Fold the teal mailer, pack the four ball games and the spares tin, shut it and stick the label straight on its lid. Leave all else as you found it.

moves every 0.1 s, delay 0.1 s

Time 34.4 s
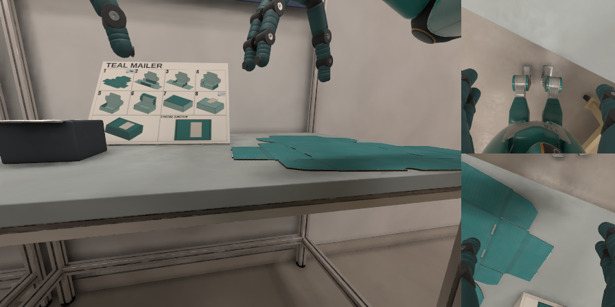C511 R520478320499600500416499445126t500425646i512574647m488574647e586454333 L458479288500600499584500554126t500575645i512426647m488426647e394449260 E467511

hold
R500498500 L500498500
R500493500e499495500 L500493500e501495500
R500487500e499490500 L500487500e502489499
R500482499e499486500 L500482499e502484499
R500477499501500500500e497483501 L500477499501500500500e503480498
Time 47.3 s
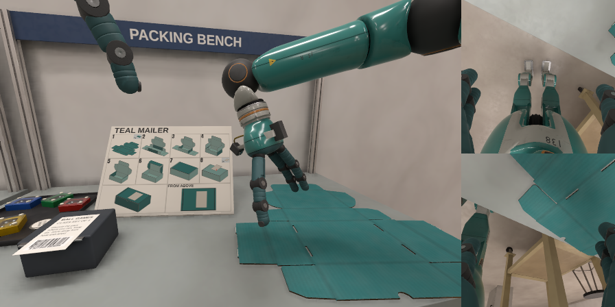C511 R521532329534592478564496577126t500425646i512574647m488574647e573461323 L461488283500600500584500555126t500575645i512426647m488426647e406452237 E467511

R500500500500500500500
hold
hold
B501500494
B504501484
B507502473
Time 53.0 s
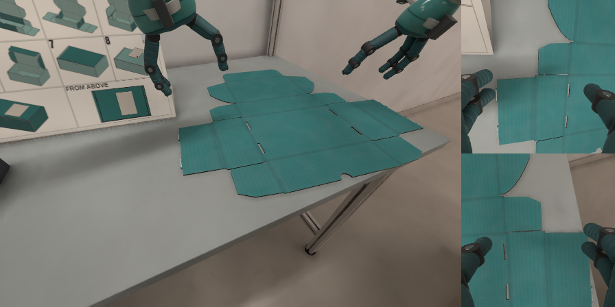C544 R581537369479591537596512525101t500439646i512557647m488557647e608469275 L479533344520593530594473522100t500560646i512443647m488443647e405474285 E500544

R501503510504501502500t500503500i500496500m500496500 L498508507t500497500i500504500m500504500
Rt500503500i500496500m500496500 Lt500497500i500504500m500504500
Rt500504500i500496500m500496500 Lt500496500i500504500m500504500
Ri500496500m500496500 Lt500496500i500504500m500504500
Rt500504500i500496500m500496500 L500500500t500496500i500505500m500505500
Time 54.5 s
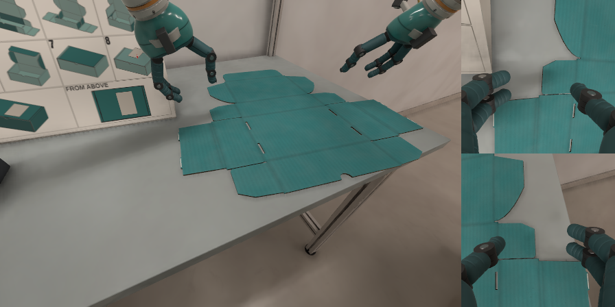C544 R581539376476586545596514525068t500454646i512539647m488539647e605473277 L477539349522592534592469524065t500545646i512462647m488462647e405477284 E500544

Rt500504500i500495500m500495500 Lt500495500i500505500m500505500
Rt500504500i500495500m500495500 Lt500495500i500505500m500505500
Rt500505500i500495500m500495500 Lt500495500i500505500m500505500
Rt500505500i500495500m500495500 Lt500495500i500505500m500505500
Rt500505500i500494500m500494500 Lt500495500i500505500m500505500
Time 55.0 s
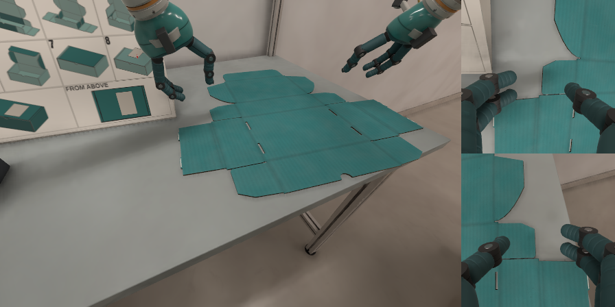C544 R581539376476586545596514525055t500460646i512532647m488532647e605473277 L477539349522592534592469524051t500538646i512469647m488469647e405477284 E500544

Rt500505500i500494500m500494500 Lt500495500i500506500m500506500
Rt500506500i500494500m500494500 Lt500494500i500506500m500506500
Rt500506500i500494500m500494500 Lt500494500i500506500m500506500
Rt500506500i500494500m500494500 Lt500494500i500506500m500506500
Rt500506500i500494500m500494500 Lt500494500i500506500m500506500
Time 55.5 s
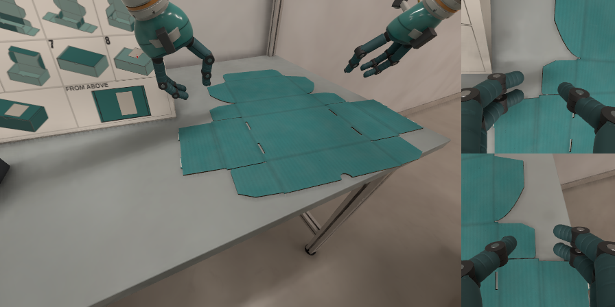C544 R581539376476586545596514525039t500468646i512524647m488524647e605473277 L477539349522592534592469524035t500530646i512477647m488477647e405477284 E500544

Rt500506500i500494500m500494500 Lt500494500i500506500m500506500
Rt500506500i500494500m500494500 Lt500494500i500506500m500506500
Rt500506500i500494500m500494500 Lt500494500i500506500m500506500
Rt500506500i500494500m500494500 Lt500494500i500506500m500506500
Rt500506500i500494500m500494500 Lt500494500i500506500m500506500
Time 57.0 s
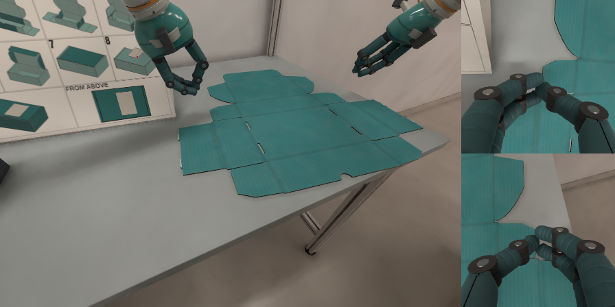C544 R581539376476586545596514525000t500493645i512504646m488504646e605473277 L477539349522592534592469524000t500505644i512498645m488498645e405477284 E500544

R500501500t500525484i500479488m500479488 L500501500t500479486
R500514500i500481489m500481489 L500514499t500480487i500517490m500517490
R499530501 L501530497500499500500
R499537500t500520487 L501536497
R500531501 L500531499
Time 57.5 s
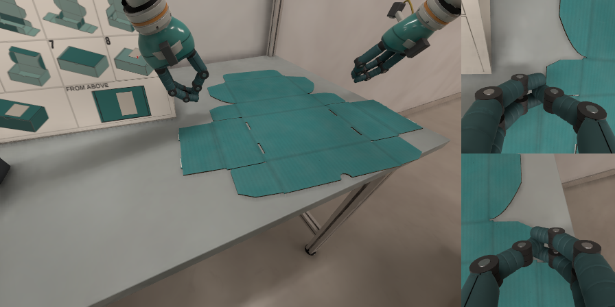C544 R581545376476586545596514525000t500498642i512500645m488500645e602477277 L478546349521592534592469524000t500502642i512500645m488500645e406481284 E500544

R500522500 L499523499
R499515500 L500515499
R500508500 L500507500
R500506499m500484491
L500503499500500500500
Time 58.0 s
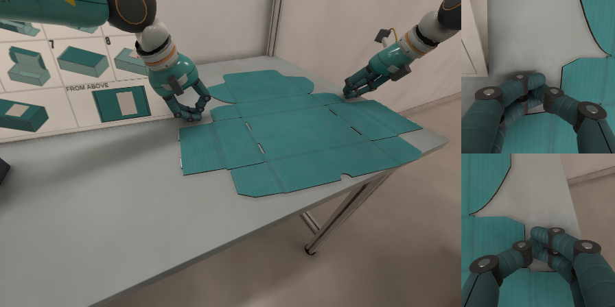C544 R581555377476586546596514525000t500498643i512500644m488499644e598483279 L478556348521591534592469525000t500502642i512500645m488500644e407486283 E500544

Lm500516491
hold
hold
R497504494 L503502495
R494503487 L505501489
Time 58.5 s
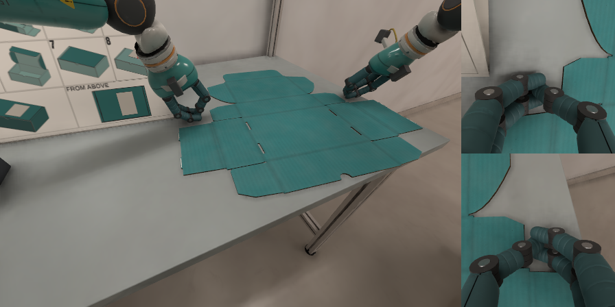C544 R581555377476586546596514525000t500498642i512500644m488499643e598483279 L478556348522591535592469525000t500502642i512500645m488502643e407487283 E500544

R491503481498501500500 L500501487500501500500
R489504478496502501500 L492501489499503500500
R487504476495503502500e515489492 L486501491499504500500
R487504475494503502500t500520487 L484501492499505499500
R487504475494503502500 L484501492499505499500
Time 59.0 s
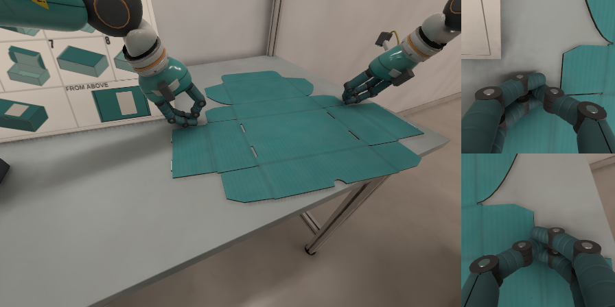C544 R576555367476587543596517521000t500498642i512500644m488499644e607479274 L475556342524591533593468521000t500502642i512500645m488502643e402486281 E500544

R487504475494503502500 L483501492499505500500
R487504475495503502500 L484501492499505500500
R488504476495503502500 L484501493499504500500
R488504476494503502500 L485501493499504500500
R487504475494503503500 L485501493499505500500
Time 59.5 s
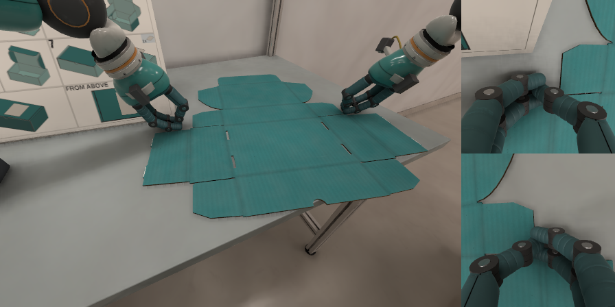C544 R570555355475589537597522513000t500498642i512500644m488499644e612474270 L467556338528591530594467513000t500502642i512500645m488502643e394485276 E500544

R487504475494503502500 L485501492499505499500
R487504476495503502500 L485501492499504499500
R487504476495503503500 L485501492498504500500e489493493
R487504476495503503500 L486501492498505500500e490492494
R487504476495503502500 L486501493499505500500
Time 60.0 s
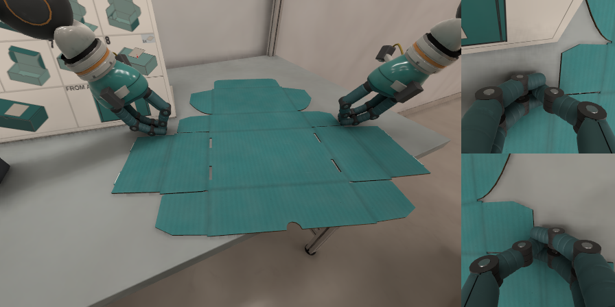C544 R563556343472591531596527506000t500498642i512500644m488499644e616472267 L459556334531592525594467506000t500502642i512500645m488502644e387482272 E500544

R487504475495503502500 L487501492499505500500
R487504475495503503500 L487501492499504500500
R488504476495502503500 L487501493499504499500
R488504476495502503500 L487501493499505499500
R488503477495503503500 L487501493499504500500
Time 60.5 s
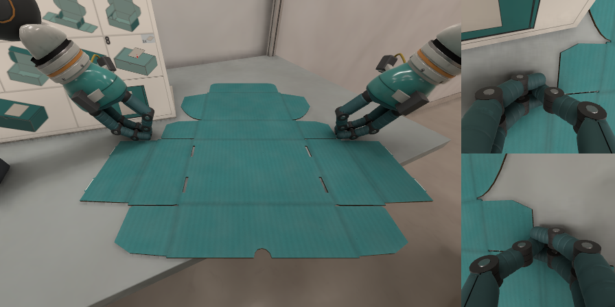C544 R556556331469592525595532499000t500498642i512500644m488498644e618471264 L452557330534592521594466499000t500502642i512500645m488502644e382480268 E500544

R491503483 L492501495499503500500
L497501498
hold
hold
R500480501t500518489i500485492m500487493 L500477503
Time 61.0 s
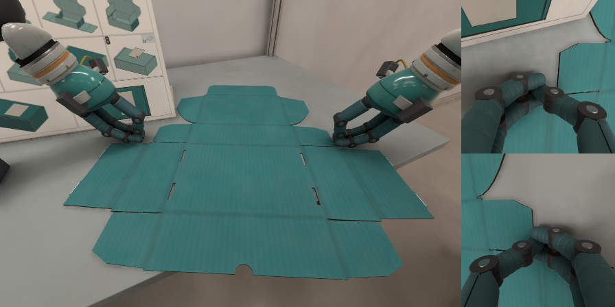C544 R553556326467592523594534496000t500498642i512500644m488498644e620471263 L449557328535592519594465496000t500502642i512500645m488502644e379479266 E500544

R500460503t500503496i500500497m500502498 L500458505
R500466504500500500500t500482502i500519501m500515501e502479499 L501465505501500500500
R500491500t500477503i500526502m500529502
Rt500477504i500522503 L500501500
Rt500483502i500517502m500519502
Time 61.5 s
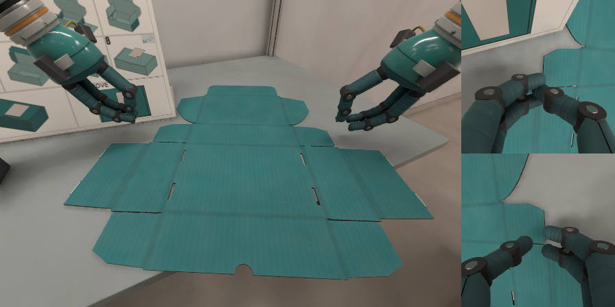C544 R553545327468592522594534495019t500481645i512518646m488517646e621464263 L449545330535592519594466496000t500502642i512500645m488502644e378473266 E500544

Ri500509500
Rt500495500
hold
R500501499
hold
hold
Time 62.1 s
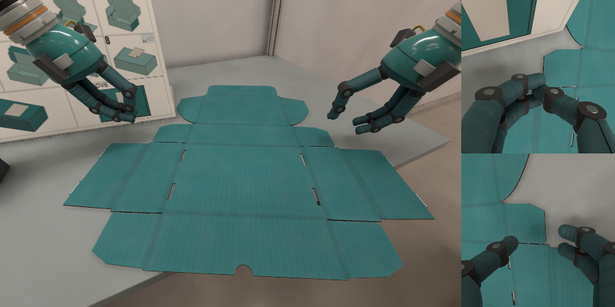C544 R553545327468592522594534495044t500469646i512530646m488530647e621464262 L449545330535592519594466496000t500502642i512500645m488502644e378473266 E500544

R501500500
hold
B495500499
B483499494
B469499489
B461499486
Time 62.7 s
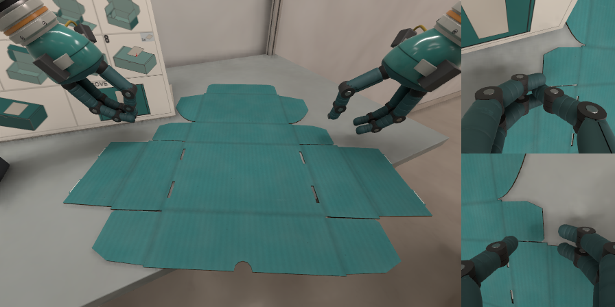C544 R553545326468592522594534495044t500469646i512530646m488530647e621464261 L449545330535592519594465496000t500502642i512500645m488502644e378473264 E500544

B463499486
B476499491
hold
hold
hold
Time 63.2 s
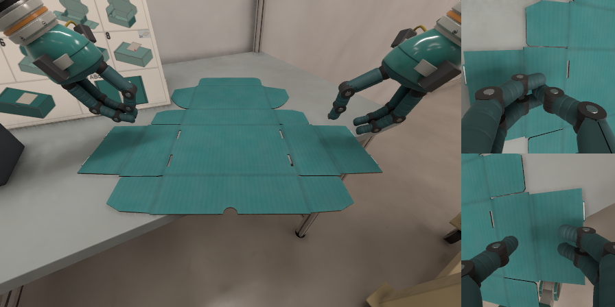C543 R553544327467592523594534495044t500469646i512530646m488530647e621464263 L449544330535592520594466495000t500502642i512500645m488502644e378473267 E500544

hold
hold
hold
hold
hold
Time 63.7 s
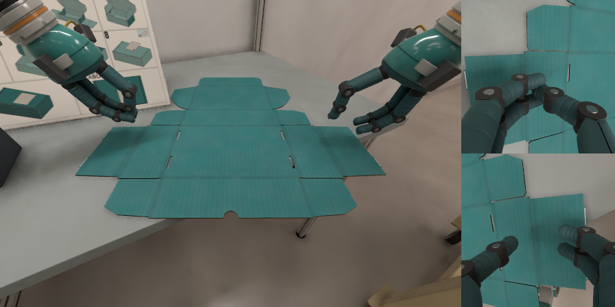C544 R553545327468592523594534495044t500469646i512530646m488530647e621464262 L449544330535592520594466496000t500502642i512500645m488502644e378473266 E500544

hold
hold
R493491487500504501500 L513499500
R485483475500509501500 L526498501
R484486474499513502500 L528499501500499500500
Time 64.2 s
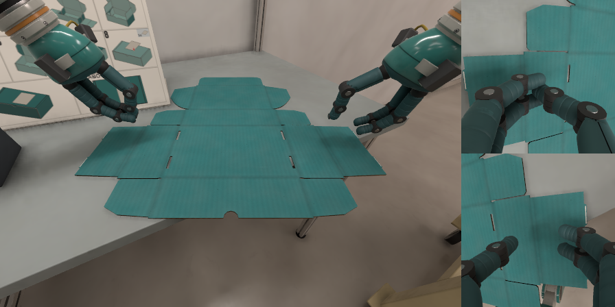C544 R552543324467592523593535493044t500469646i512530646m488530647e621463261 L451545330535592519594465496000t500502642i512500645m488501644e379474267 E500544

R485495478499516503500 L523502501
R486500482499518503500 L520504501500499499500
R487501483499518503500 L519504501
R487502483499518503500 L519504501
R487502483499518503500 L519504501500499500500
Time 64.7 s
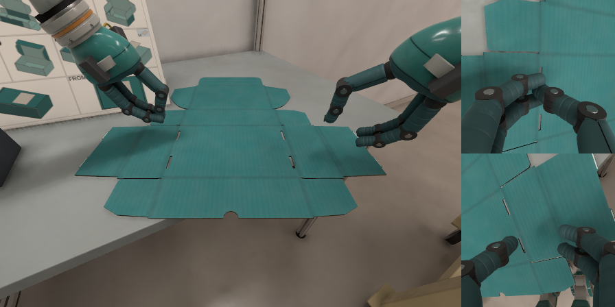C544 R544540313471591531586539466044t500469646i512530646m488530647e623463259 L464545330535591520594465497000t500502642i512500645m488501644e386477272 E500544

R487501483499518503500 L519504501500499499500
R487502483499518503500 L519504501500499499500
R487502484499518503500e492513508 L519504501
R486502483499518503500 L519504501
R486501483500517503500 L519504502500499499500
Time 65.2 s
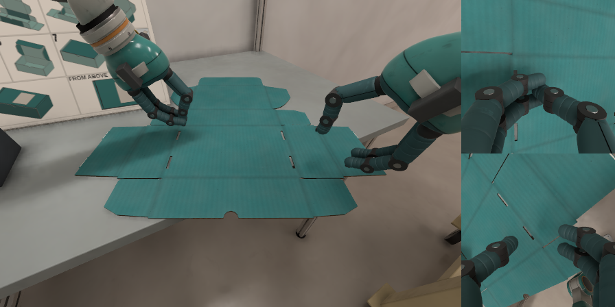C544 R537541304478590539567543440044t500469646i512530646m488530647e621470262 L474548331536591520593464498000t500502642i512500645m488501644e393480277 E500544

R487501483499517503500 L519504501
R487501483499518502500 L518503501
R486501484499518502500 L519504501500499500500
R486503484500518503500 L518504501
R487505484500518503500 L517504501500499499500
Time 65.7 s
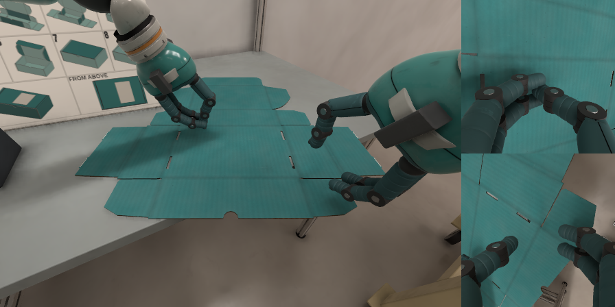C544 R530541295487589543542545421044t500469646i512530646m488530647e613481268 L485550331536591520593463499000t500502642i512500645m488501644e400483281 E500544

R487509485499518503500e475526511 L514505501
R486514487499518503500e474527509 L511507500
R486521489499517502500 L506508501
R486526492500516502500 L503508500
R491529495500511502500 L501510499
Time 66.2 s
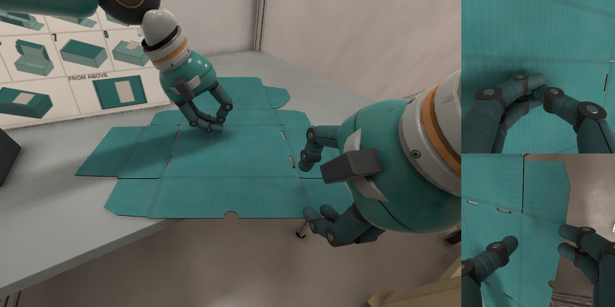C544 R523547288496589545511545412044t500469646i512530646m488530647e599496272 L492553332537591521593463500000t500502642i512500645m488502644e406485283 E500544

R496527498500506501500 L500511500
R499516500
R499505500 L500503500
R500501500
hold
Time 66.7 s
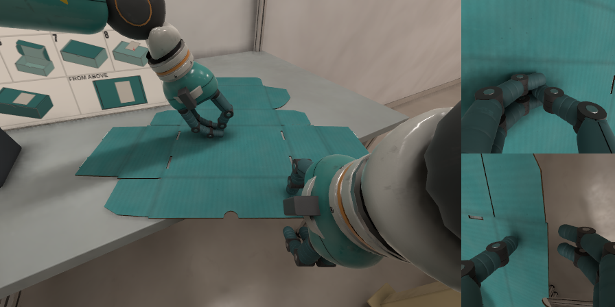C544 R520558286500589546500546411044t500469646i512530646m488530647e595505270 L492556332537591521593462500000t500502642i512500645m488502643e407487282 E500544

hold
hold
R500499501
R500499502
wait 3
R494499509 L500504500
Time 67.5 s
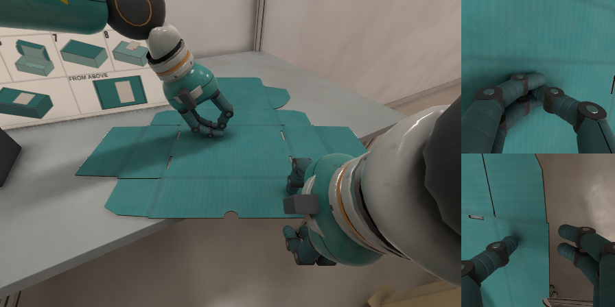C544 R520557287500589545501545411044t500469646i512530646m488530647e595505270 L492556332537591521593462500000t500502642i512500645m488502643e407487282 E500544

R487499518 L500506500
R483496520 L500508500
R481491517e482493514
R480484512e479483521 L500508500
R478477510e477472527
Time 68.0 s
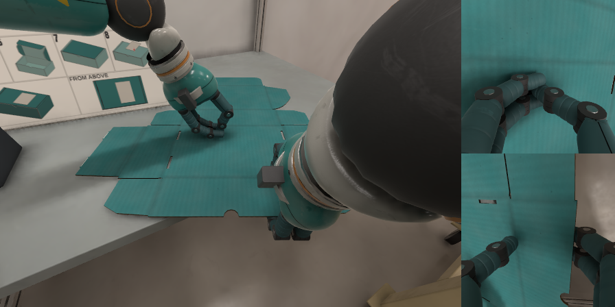C544 R514556294500589545501545411045t500469646i512531646m488531647e589503274 L492556332537590521593462500000t500502642i512500645m488503643e407488282 E500544

R479475513i500498500e478469525
R482475519i500496500m500496499e482475518 L500509499m500513493
R487478526e490481512
R493483531i500494500m500494499
R497489536i500492499m500492499
